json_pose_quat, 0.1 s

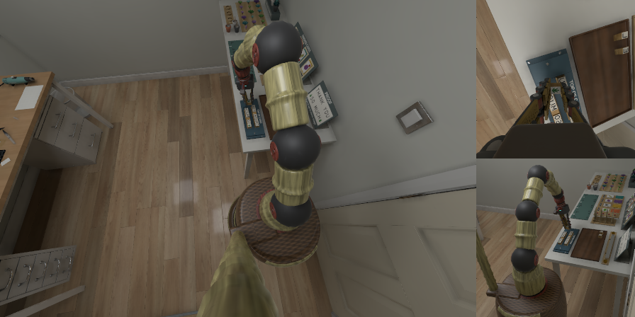R 690 -61 86, -2 -21 -98, -35 -91 20, 21. Base. Camera 35 178 869, 35 -9 -93, -25 -97 0
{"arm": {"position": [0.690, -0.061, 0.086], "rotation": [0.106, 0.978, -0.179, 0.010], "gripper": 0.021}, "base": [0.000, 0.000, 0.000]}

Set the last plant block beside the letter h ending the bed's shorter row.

{"arm": {"position": [0.695, -0.040, 0.081], "rotation": [0.110, 0.990, -0.091, 0.001], "gripper": 0.012}}
